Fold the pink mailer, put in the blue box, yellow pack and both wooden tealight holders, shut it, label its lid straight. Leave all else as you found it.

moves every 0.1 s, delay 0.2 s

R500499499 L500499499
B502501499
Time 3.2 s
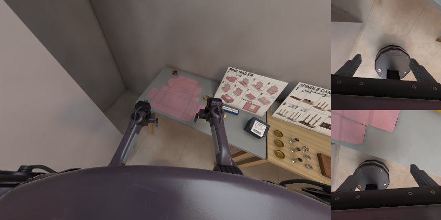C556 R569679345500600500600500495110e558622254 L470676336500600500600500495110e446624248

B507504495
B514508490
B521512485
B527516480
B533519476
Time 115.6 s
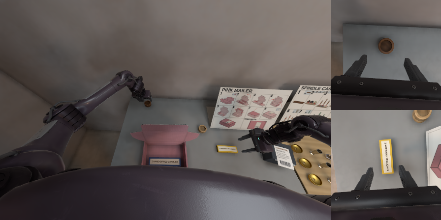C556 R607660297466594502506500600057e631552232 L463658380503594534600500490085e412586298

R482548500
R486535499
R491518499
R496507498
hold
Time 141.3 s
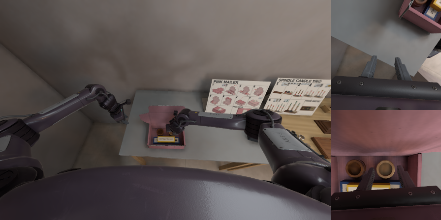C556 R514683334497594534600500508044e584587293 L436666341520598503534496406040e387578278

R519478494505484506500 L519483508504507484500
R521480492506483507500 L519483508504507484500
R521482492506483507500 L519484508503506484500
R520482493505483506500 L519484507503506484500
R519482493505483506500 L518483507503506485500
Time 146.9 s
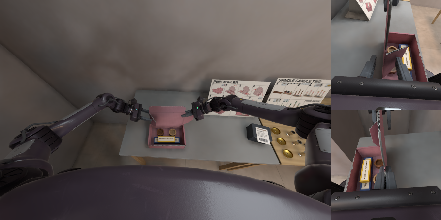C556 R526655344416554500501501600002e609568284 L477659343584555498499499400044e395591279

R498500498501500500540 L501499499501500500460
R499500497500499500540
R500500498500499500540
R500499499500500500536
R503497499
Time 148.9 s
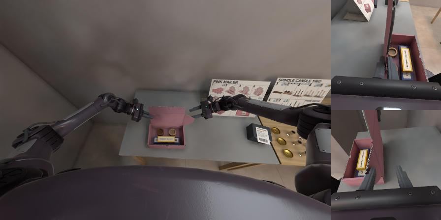C556 R541658348416554501502501600045e610568284 L479659343584554497497500400005e395591280

R477500490
R475499495
R475499499
R478499504
R483499507501500500460
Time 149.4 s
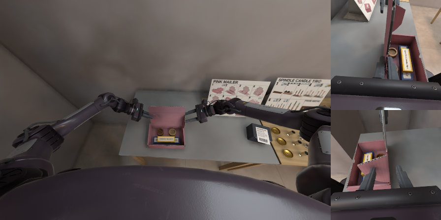C556 R531658342416554500501501600045e611569282 L479659344584555498498499400005e395591279

R491499504501500500460
R497499498500500500460
R499499497
R500499498500501500463
hold
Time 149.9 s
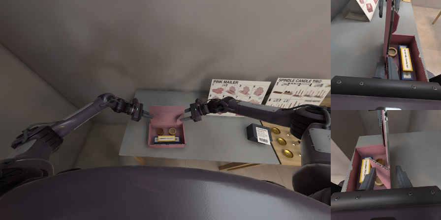C556 R524658343416554500501501600037e608571285 L479659344584554499499499400005e395591279

R499499498
hold
hold
hold
L501499499500498500515
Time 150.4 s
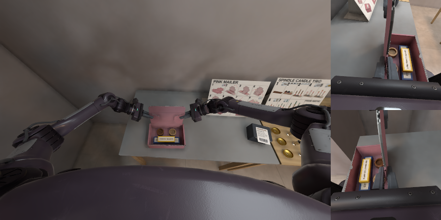C556 R524658343416555500500501600006e607570285 L479659343584555497498499400005e396591279

hold
hold
hold
hold
hold
L498499498
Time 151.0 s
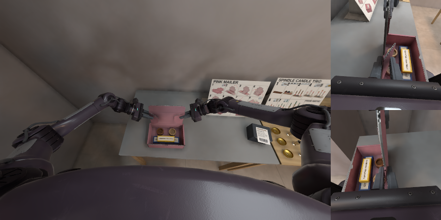C556 R524658343416555500501501600006e608571285 L480658344584554498498499400020e396591279

L490493497500500500497
R500499498501500500500 L480487497
R501500493507500500500 L470480498
R501500487514500500500 L465476496500500501510
R501501483517500500500 L474475486502499507500
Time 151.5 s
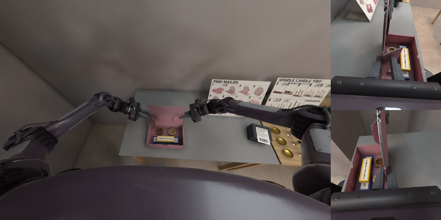C556 R523658343416555501501499600006e608571284 L474655343584555498499499400020e393589277

R501502483516500500500e511500486 L485477476503499514523
R501503483516500501500e509501488 L489478472504499517500
R500504484517500501500 L491479474504498517518
R500505485517500500500 L499484477503498517500e491482495
R500506486516500500500 L509488482503499517500
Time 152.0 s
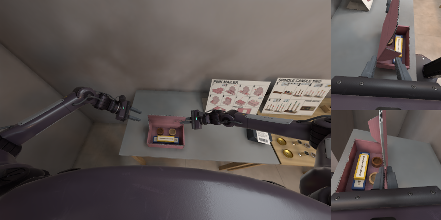C556 R524660335416552519501468595006e615570276 L462642334570571504501504400046e380577267

R500508487516500500500 L520494488503499517500
R501509487517499500500 L529499492503498517500
R501510487517500500500 L534500494504498517500
R501510488515500500500 L535501494504499517500e537510549
R501506492509500500500 L535502494504499518500e543499555
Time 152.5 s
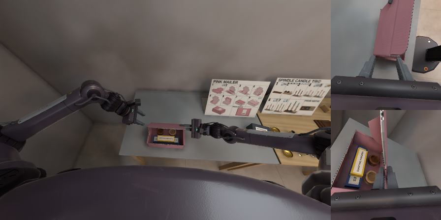C556 R524664328417544534501439579006e618574270 L471638327543589511502511401046e382576272

L534503494504498518500e551488558
L534504493503498517500e557471558
L533505493503499516500e563457553
L534507492503499513500e568460540
L535510489502499509500e565471526
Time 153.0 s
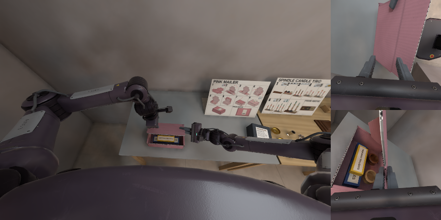C556 R523666325417540539501431572006e618578267 L491640323512598518500518402046e407573301

L522507491501499504500e540484512
L507502496e514494503
hold
hold
hold
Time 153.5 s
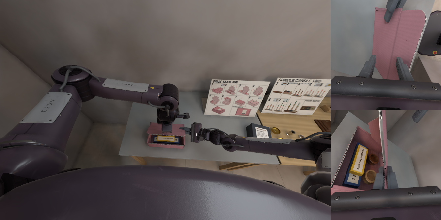C556 R523666325417539539501431572006e617578268 L502644320500598521499521402046e431559314

hold
R499500499
L498499499500500500500
L498499499
hold
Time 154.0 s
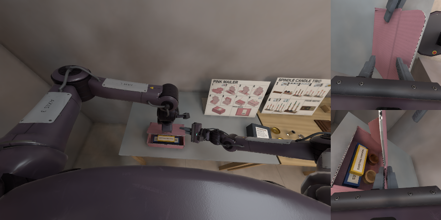C556 R523666325417539539501431572006e617578267 L502644320501598521499521402046e431559314

hold
L498503498500503500500
L497507495500506500500e498496500
L497511489500505500500e502492501
L497515484e507494501
L498519485e507497502
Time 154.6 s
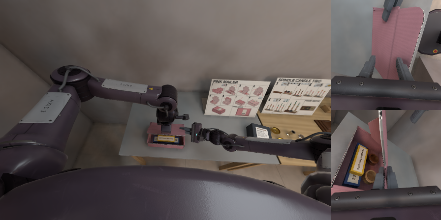C556 R523666325417539539501431572006e617578267 L501646320501598521495521402046e431558314

L498522489e506503501
L498522495e505510499
L497522500
L498520503
L498517506
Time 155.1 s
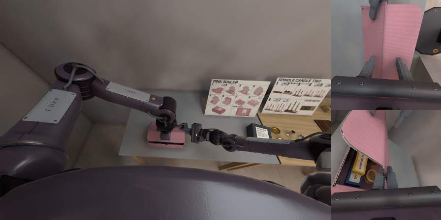C556 R523667325417540538500430572006e617578268 L501655314502598521493521402046e434558315

L498514508
L499511509
L499510510502500500500
L499510509503499500500e500510498
L498507506e499509498
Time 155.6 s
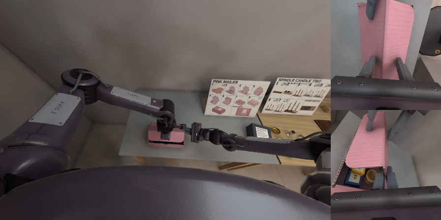C556 R523666325417540539500431572006e617578268 L501662317502598520493520402047e434562314

hold
hold
hold
R498504493508499500500 L498509498502501500500
R498510489516499500500 L498517495503501500497
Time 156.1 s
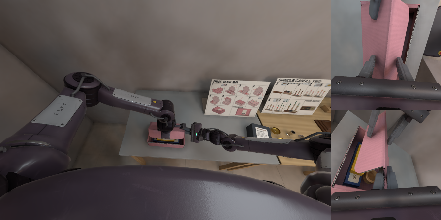C556 R523666326417540539501431572006e617578268 L501665320502598522493522403047e434564313

R497513486518499500500 L498519493504500500509
R497513487517499499500 L498518494505500499500
R498512489515499499500 L498516495505500499500
R498510491512499499500 L498514497505499499500
R498508493509499499500 L498511498505499500500
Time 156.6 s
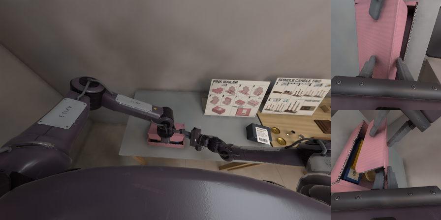C556 R523672322418530548499414552006e614586266 L501672317502596528492528404046e435569313

R498505494507499500500 L499509500504499500500
R498503495 L499506500
hold
hold
R498500496500499500514
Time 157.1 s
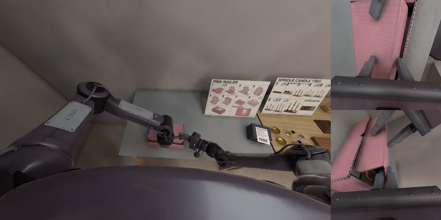C556 R523675320418522553498407537006e610592264 L501676316502593536492536407048e437573312

hold
hold
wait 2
L499501501500500500500
R501499498
R509498493
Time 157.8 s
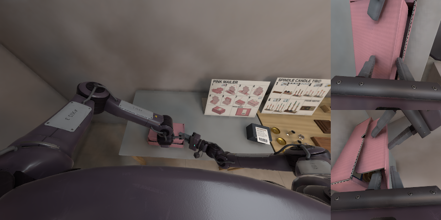C556 R523675320418522552498407537020e610592264 L501677316503593536492536407048e437573312

R519497486
R528494480e514487490
R534491478499501500500e517483488 L498500498500500500506
R542495482499504499500 L497501494502501500500
R548500486500507498503 L496503490502502500500
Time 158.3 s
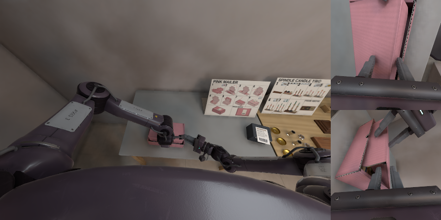C556 R531674314418522552498407537019e615589261 L501677316503593536492536407048e438573312

R550501488500509498500 L497507489495502500500
R550501488499509498500 L498510491487501501500e498499500
R550502489499509498500 L498510495484500502500e498498501
R551501490499510498500 L498508496482500502500
R551501489499510498500 L498506497482499502500
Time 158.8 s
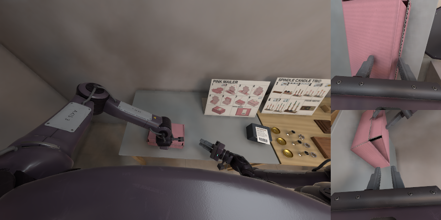C556 R555673307425525561500408538023e622581250 L500679313503595532490533406054e436573312

R551501488500509498500 L498505498482499502500
R551501488500509498500e500501492 L499504498484500501500
R551501489499510498503 L499504499487500501500
R550501489499510498500 L499504499492500501500
R551502488499510497500 L499504499
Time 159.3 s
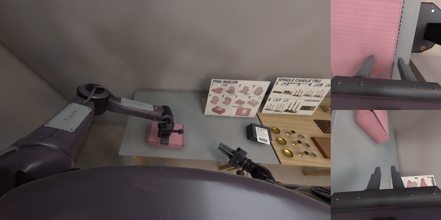C556 R584674301438529573503408540022e625579242 L500683312500600499490499401054e437574311

R551501488500510497500e498507482
R551501488500510498500e496510478 L498500500501499500497
R551501488499509498500e494512479 L496491507501494500500
R551501489499509498500e491514480 L493483514502489500494
R551501489499510497500e489519481 L491482515503485500500
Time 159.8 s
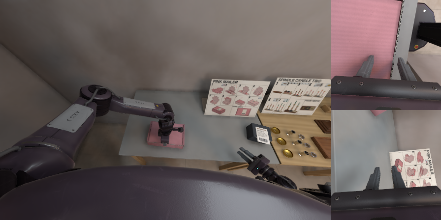C556 R616675295455533583507409540025e624581233 L500684312499599490490490401054e438575311

R550501488499510497503e485524482 L488485512504483501496
R551500489500510497500e478530485 L488486511504482501500
R552501488499510497505e472536495 L488486510504482500496
R552502487498510498500e475532506 L488487510504482500500
R547503487499510498500e487518511 L489488510503484500500
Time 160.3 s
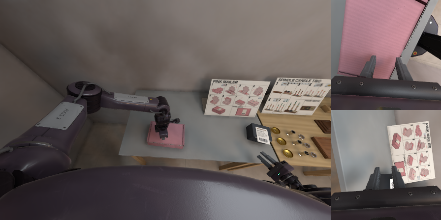C556 R643676289470536588510409541025e616593223 L496676318500600495515495401044e431571311

R528501493500506499500e496506508 L493492507502490500500
hold
R499500502
hold
hold
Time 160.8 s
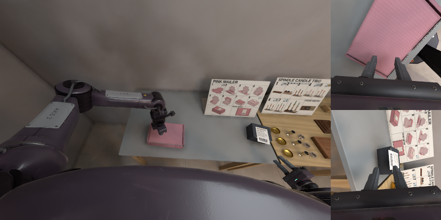C556 R666677283484538591513409540030e610601225 L491671323500600500541500409040e425570311

hold
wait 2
R497498500
R497497500 L498500499
hold
R498498499
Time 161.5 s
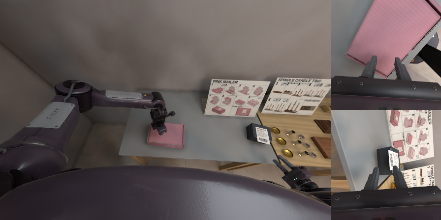C556 R665677284484538591513409540030e610601226 L491671323500600500540500409040e425570311

L499499499
hold
B505500500
B514500500
B523500500
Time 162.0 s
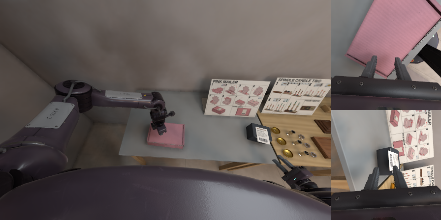C556 R665677284484538591513409540030e610601225 L491671323500600500540500409040e425570311

B525500500
B519500500
hold
hold
L498496491501500500500
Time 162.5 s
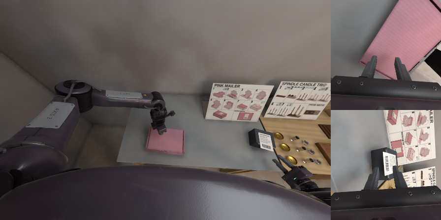C557 R665677283484539591513410541030e610601222 L491671322500600499541500409040e425569307

hold
hold
L500502505
hold
hold
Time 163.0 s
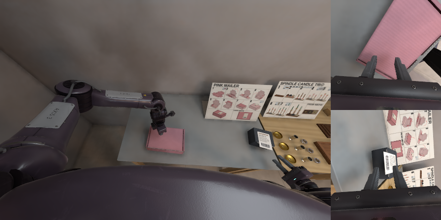C556 R665677285484538591513409540030e610601226 L491671324500600500541500409040e425570312

hold
hold
R498509519e500502512
R497519540e498505525
R497516541e499503525
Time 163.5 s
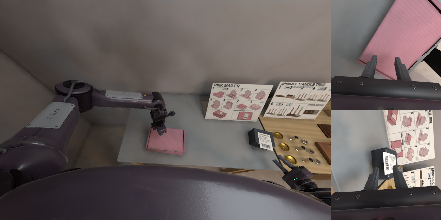C556 R665677284484538591513409540030e610601225 L491671323500600500541500409040e425570311

R499509530e500500519
R500503514e501499511
R499500502
hold
R498498499500500500469
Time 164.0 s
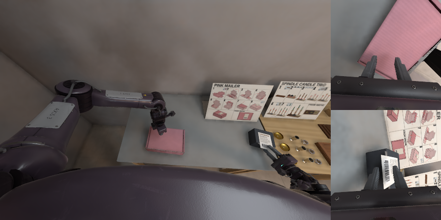C556 R665684300484538591513409540030e609602235 L491671323500600500541500409040e425570310

R498498500 L499500500
R498498500
hold
hold
hold
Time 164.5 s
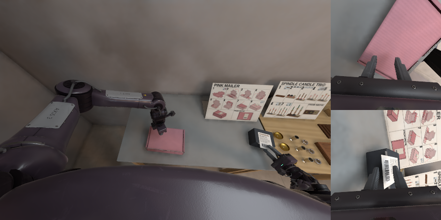C556 R665684301484538591513409540027e610602235 L491671323500600500541500409040e425570311

hold
R498503498499501500500
hold
hold
hold
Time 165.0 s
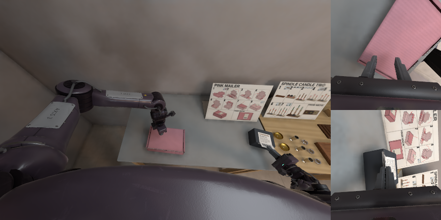C556 R665682301485536592512408538000e610602236 L491671324500600500541500409040e426570311

R497500495 L495499500500493500500
R497493491 L491499502500486500500
R496482487 L488498501500483500500
R494471485 L487498499500483499500
R490462485 L488499500500483499500
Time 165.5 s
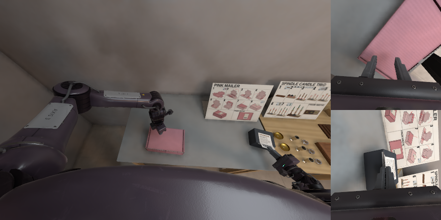C556 R664680299485538591513409539000e611600230 L488671324500600500553500415040e423570309

R485459488 L489499502500483500500
R470470495500498500500 L489499503500484500500
R455486501501497500500 L490500503500484500500
R447494503501497501500 L489500503501483500500
R444496504500497500500 L489499502501483500500e494499498
